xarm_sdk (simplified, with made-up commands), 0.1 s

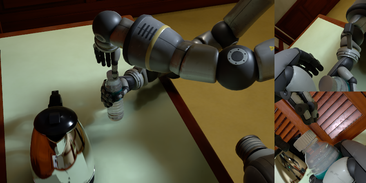R 680 -112 92, 28 96 0, 95 -28 11, 3, tips 16 28 101, 18 49 101, 4 39 101, -10 45 101, -22 52 91. L 668 -141 166, 0 0 -100, 11 99 0, 49, tips 13 -8 104, 18 -70 105, 4 -70 105, -10 -71 102, -23 -72 92. Camera 864 897 818, -20 -80 -57, -96 26 -3
right.set_servo_cartesian([680.2, -111.6, 91.9, 89.8, -83.9, 164.0])
right.set_gripper_position(35)
right.move_thumb(16.0, 27.9, 100.5)
right.move_index(18.1, 49.0, 101.2)
right.move_middle(4.2, 38.7, 101.1)
right.move_ring(-9.9, 44.7, 100.7)
right.move_little(-22.5, 51.7, 90.8)
left.set_servo_cartesian([668.1, -141.2, 166.4, -179.8, -0.1, 173.9])
left.set_gripper_position(517)
left.move_thumb(12.6, -8.5, 104.3)
left.move_index(17.6, -70.1, 105.2)
left.move_middle(3.6, -70.1, 105.3)
left.move_ring(-10.3, -70.7, 102.0)
left.move_little(-22.8, -72.1, 91.9)

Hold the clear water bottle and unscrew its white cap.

right.set_servo_cartesian([680.9, -112.9, 85.0, 89.7, -84.3, 164.0])
right.set_gripper_position(0)
right.move_thumb(17.0, 57.4, 85.4)
right.move_index(17.0, 37.1, 97.6)
right.move_middle(4.2, 31.8, 97.5)
right.move_ring(-9.9, 44.3, 100.6)
right.move_little(-22.8, 49.0, 90.2)
left.set_servo_cartesian([668.8, -141.7, 166.4, -179.8, -0.1, 173.9])
left.set_gripper_position(515)
left.move_thumb(12.8, -8.1, 104.2)
left.move_index(17.6, -70.5, 105.2)
left.move_middle(3.5, -70.2, 105.2)
left.move_ring(-10.4, -71.0, 102.0)
